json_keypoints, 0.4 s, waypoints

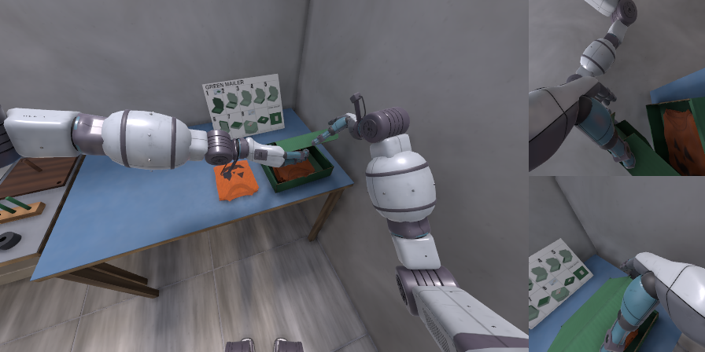R 767 -232 1028, 34 65 -68, 79 -59 -16, 119, tips 16 -32 143, 32 150 144, 0 129 154. L 670 -79 1013, 71 -56 -43, 54 82 -18, 119, tips 22 14 152, 30 -129 154, 6 -130 154. Base. Head 0 50. Camera 183 0 1456, 64 0 -77, 0 -100 0
{"right": {"points": [725.6, -309.6, 1110.3, 711.6, -191.0, 1039.7, 821.6, -272.9, 1017.2], "thumb": [15.7, -32.1, 143.4], "index": [32.5, 150.2, 143.9], "middle": [-0.2, 128.8, 153.9]}, "left": {"points": [584.9, -12.0, 1064.6, 707.7, -21.6, 1000.9, 633.0, -136.1, 1026.0], "thumb": [22.4, 13.8, 151.9], "index": [29.8, -128.6, 153.9], "middle": [5.8, -130.1, 154.5]}, "base": [0.0, 0.0, 0.000], "head": [0.001, 0.874]}

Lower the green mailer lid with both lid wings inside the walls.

{"right": {"points": [723.1, -306.6, 1108.1, 708.9, -188.1, 1037.7, 818.5, -269.6, 1014.7], "thumb": [15.8, -32.1, 143.4], "index": [32.4, 151.0, 143.6], "middle": [8.7, 121.5, 156.9]}, "left": {"points": [586.4, -12.0, 1063.9, 705.9, -29.3, 1001.3, 634.5, -132.9, 1024.3], "thumb": [20.5, 4.6, 154.6], "index": [29.7, -129.4, 153.9], "middle": [5.9, -129.8, 154.4]}, "base": [-0.1, 0.0, 0.000]}
